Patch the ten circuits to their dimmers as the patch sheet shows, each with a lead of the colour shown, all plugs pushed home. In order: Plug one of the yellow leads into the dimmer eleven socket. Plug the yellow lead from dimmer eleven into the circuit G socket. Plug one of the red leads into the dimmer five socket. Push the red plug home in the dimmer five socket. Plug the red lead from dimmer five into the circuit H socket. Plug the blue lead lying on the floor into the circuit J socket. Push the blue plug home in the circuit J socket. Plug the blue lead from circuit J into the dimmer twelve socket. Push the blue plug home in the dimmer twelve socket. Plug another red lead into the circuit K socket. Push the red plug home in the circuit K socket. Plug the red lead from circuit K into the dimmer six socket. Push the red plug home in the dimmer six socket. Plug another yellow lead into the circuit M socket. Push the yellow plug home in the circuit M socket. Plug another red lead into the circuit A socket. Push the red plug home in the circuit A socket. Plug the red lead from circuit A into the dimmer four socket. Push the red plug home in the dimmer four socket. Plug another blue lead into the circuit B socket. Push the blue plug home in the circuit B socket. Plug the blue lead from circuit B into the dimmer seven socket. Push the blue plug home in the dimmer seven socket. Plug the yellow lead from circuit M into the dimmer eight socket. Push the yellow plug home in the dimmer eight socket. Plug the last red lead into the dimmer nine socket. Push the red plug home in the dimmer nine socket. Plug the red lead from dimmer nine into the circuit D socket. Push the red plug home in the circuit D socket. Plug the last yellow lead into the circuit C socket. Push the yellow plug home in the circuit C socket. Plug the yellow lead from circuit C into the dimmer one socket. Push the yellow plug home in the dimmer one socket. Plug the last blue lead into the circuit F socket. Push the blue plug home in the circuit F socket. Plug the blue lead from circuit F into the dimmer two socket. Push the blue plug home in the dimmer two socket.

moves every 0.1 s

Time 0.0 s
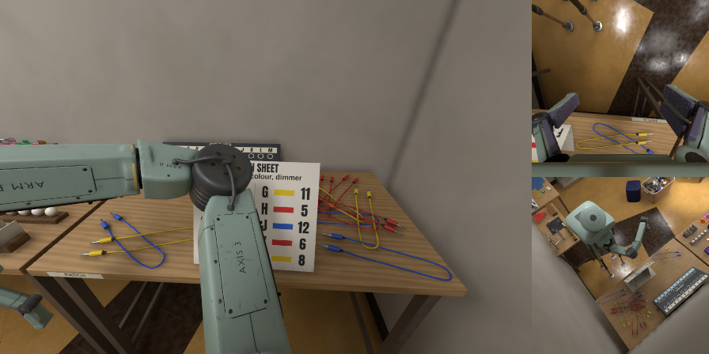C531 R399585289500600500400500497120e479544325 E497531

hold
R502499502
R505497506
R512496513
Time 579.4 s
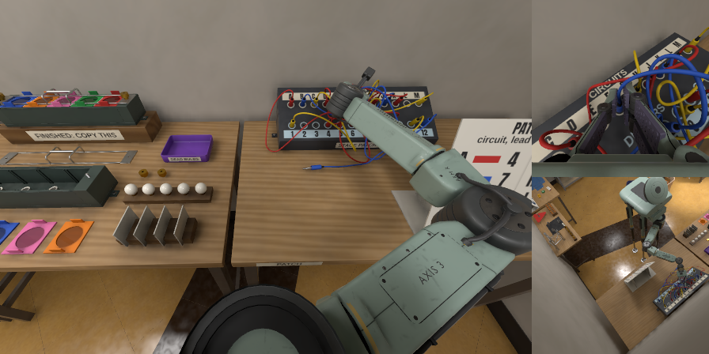C547 R579578423549531582576531443009e578565288 E498547

R500501500
R500501500500500501500
R501502500
hold
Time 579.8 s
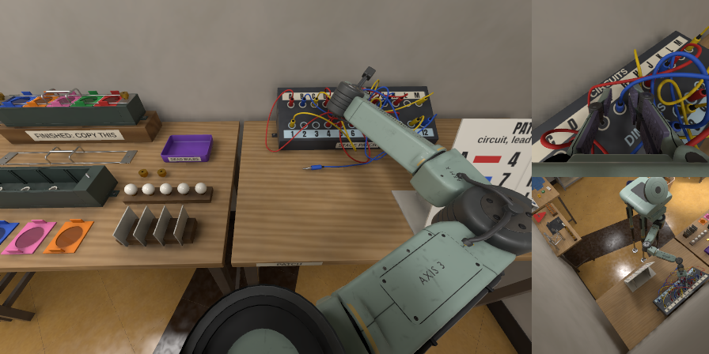C547 R579578423549531582576532443028e578565288 E498547

hold
R500500499
R498498496e501496497
R495496491499500500500e502493494
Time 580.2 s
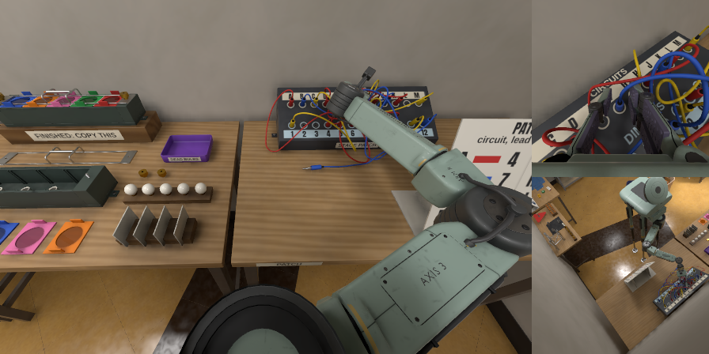C547 R578578422548532582576532443028e578565287 E498547

R490493481498501499500e504489488
R487489472497501499500e505486484
R483483464495503501500e503478483
R483479460491507503500
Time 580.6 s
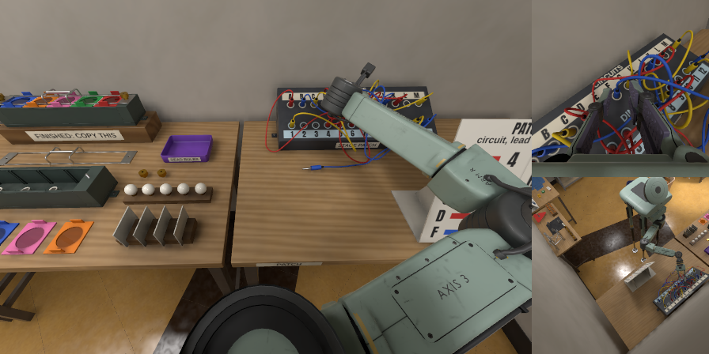C547 R572572409551537578573528438028e580558281 E498547

R487481465486511506500
R491484472482514509500
R492486476479515510500
R492486477479515511500
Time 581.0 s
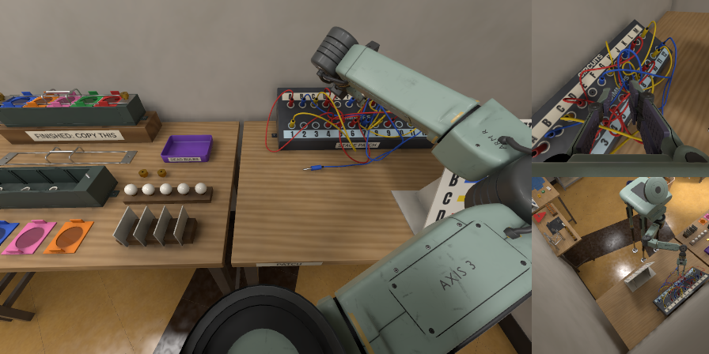C547 R568565396558562553556518419028e574545284 E498547

R492488479480514512500
R493489481480512514500
R493490482482511518500
R492491483484509520500
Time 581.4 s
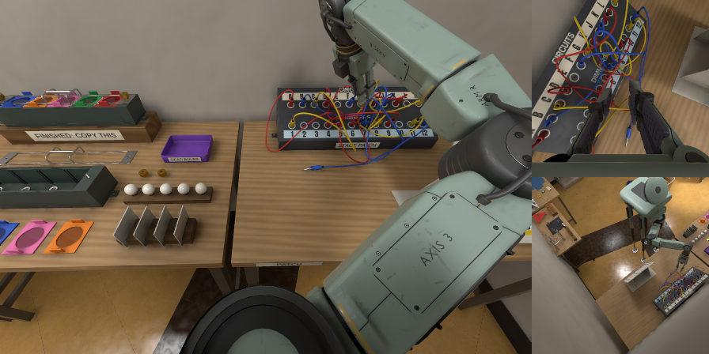C547 R565560388547585524538505408028e567538292 E498547

R492493484486507522500
R492494486488505523500
R493496487489504525500
R493499489490503525500e493500509
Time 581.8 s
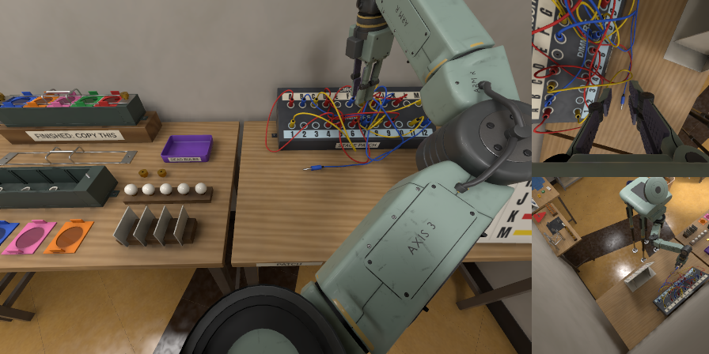C547 R562558382518598507531501405028e563538298 E498547

R493501490491502525500e493493504
R493501491491501525500e491489502
R493503492492501525500e490489503
R492507493492502525500e491493504
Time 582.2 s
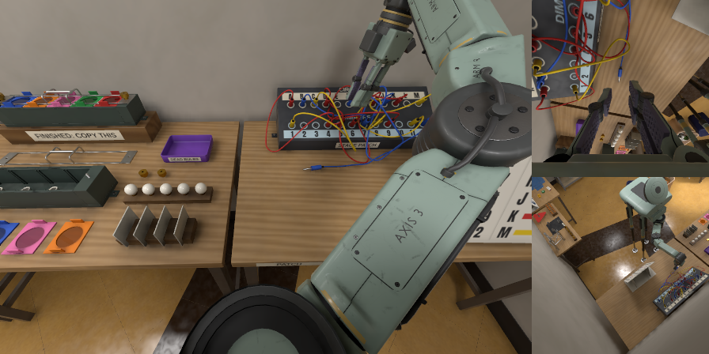C547 R558559378475597493528500404028e559534300 E498547

R491516494492503525500e499505504
R490527496493505521500e511516500
R490542499494509510500
R491553501496512499500
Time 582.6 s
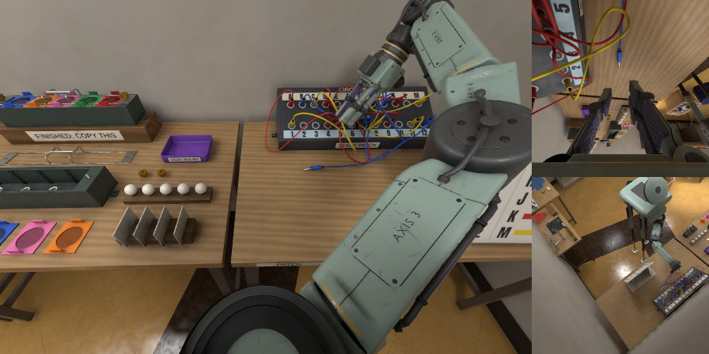C547 R554571377453587488520497402028e562539299 E498547

R493554501496509492500
R496549500494504490500
R498541501494501492500
R499533500495500495500
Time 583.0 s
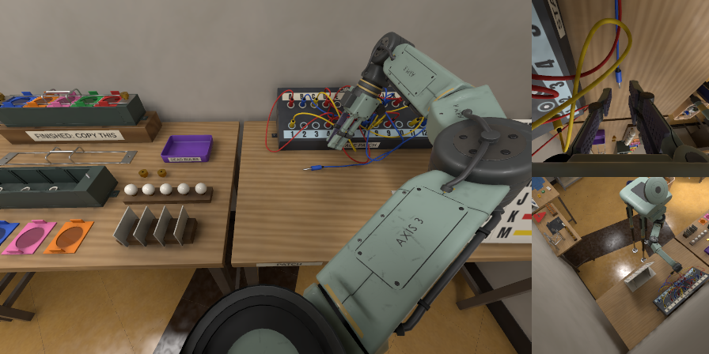C547 R552594377463591483511486402028e566544297 E498547

R500522500496500498500
R500514500497499499500
R500508500
R500503500
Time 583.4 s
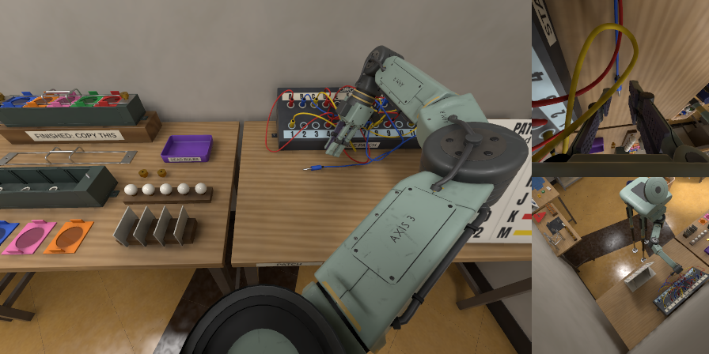C547 R552600377464591479512482402028e566547300 E498547

R500501500
hold
hold
hold
R497503499498500503500
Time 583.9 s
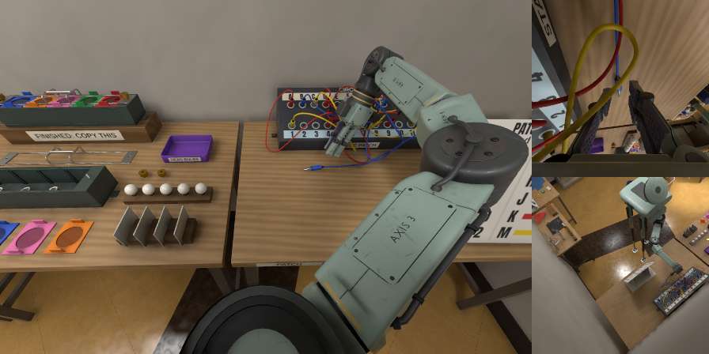C547 R552600377464591479512482402028e566547300 E498547

R494507499495500506500
R493510499492500510500
R493511499491501512500
R494514498491501512500
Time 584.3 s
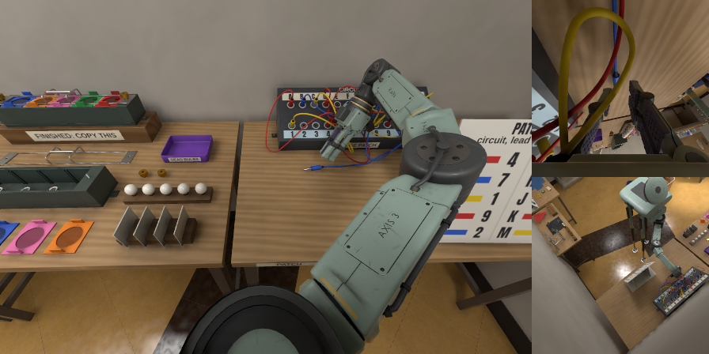C547 R549605377450581470514473405028e564555305 E498547

R494516498491500511500
R493520499494500507500
R493522499
R496518498
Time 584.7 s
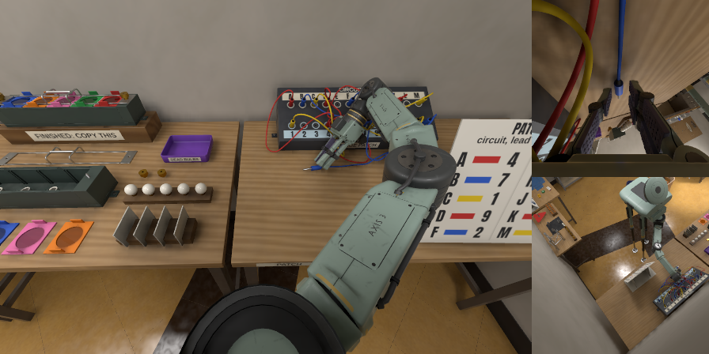C547 R546612376443574464517468407028e563563309 E498547

R498512499
hold
R499503500500500500473
hold
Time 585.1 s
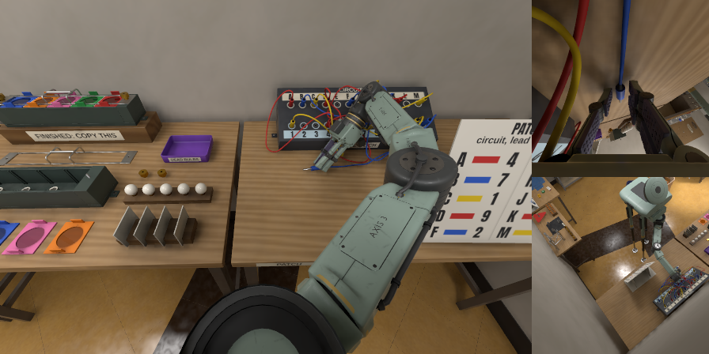C547 R546615376443575465516469406025e563564309 E498547

hold
hold
hold
hold
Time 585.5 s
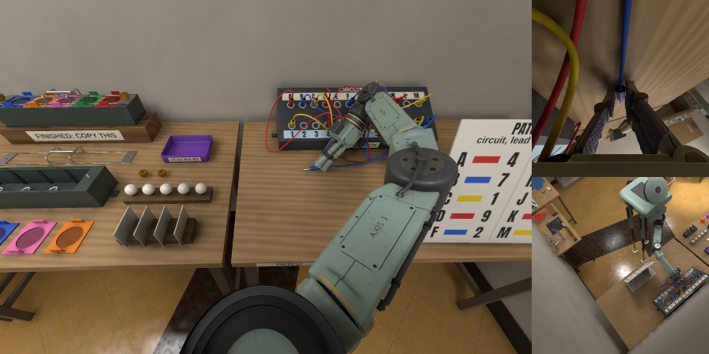C547 R546615376443575465517469406015e564564309 E498547

hold
hold
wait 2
R500495500
R500489498
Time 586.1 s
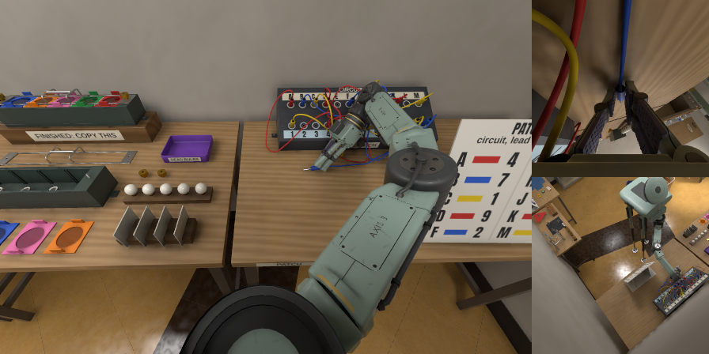C547 R546615376443574465517468407015e563564309 E498547

R498478492
R497470485500499499500
R496462476502495495500
R493461470505492490500
